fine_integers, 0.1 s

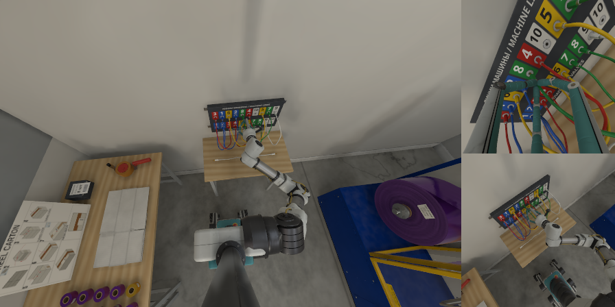R 691 -158 286, 91 5 -41, -41 -2 -91, 2, tips 0 -9 199, 6 1 197, -8 0 197. Base. Camera 44 -13 1136, 44 -4 -90, -9 -100 0
69113,-15821,28595,-15452,14690,-9484,219,0,-881,19926,562,81,19669,-800,35,19700,0,0,0

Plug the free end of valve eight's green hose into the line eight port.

69658,-15576,28356,-15458,14689,-9478,1008,0,-788,19948,-1198,-603,18817,1084,-596,18821,-11,2,-1
